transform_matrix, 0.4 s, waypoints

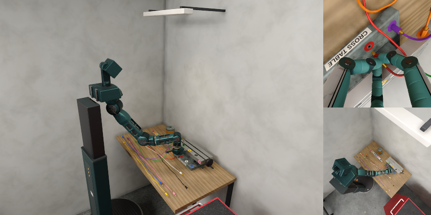R 518 -299 926, 64 27 -72, 67 27 69, 0, tips 0 1 144, 9 5 150, -10 6 150. Base. Camera -559 -1319 1940, 59 71 -37, 77 -64 2
matrix: -0.385 0.667 0.637 0.518 0.923 0.274 0.271 -0.299 0.006 0.693 -0.721 0.926; gripper: 0.000; thumb: 0.000 0.001 0.144; index: 0.009 0.005 0.150; middle: -0.010 0.006 0.150
base: 0.000 0.000 0.000

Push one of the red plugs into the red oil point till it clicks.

matrix: -0.388 0.665 0.638 0.521 0.922 0.276 0.273 -0.298 0.006 0.694 -0.720 0.918; gripper: 0.041; thumb: 0.000 0.020 0.127; index: -0.030 -0.017 0.108; middle: 0.028 -0.016 0.109
